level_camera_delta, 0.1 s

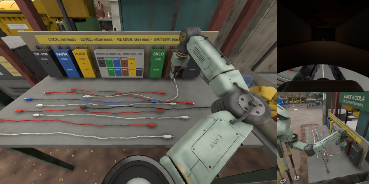R 241 336 553, -1 98 19, 100 1 3, 12. Base. Head 0 42. Camera 406, 0 67 74, 100 0 0

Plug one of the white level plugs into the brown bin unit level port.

R500499510502500500488 B500500500
